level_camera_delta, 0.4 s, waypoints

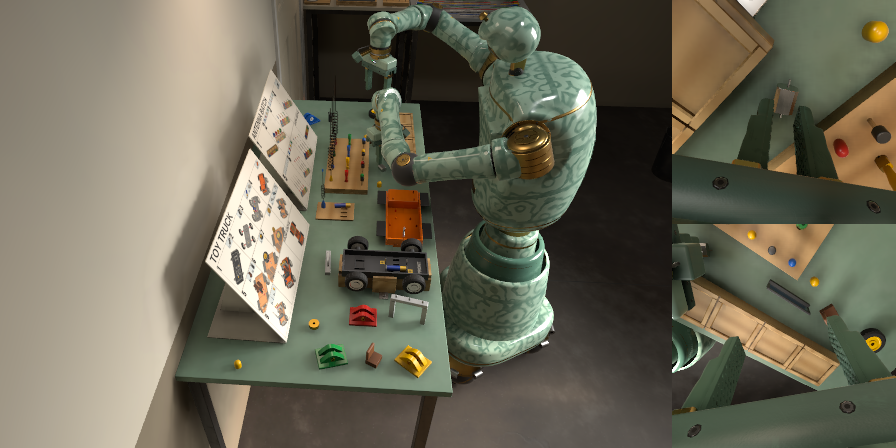R 136 795 1568, -1 100 1, -67 -1 74, 71. L 156 972 1426, 0 100 -2, -88 -1 -47, 19. Base. Camera 1017, 0 66 75, 100 0 0

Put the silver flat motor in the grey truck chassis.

R500500500 L499502500501500500500 B500500499
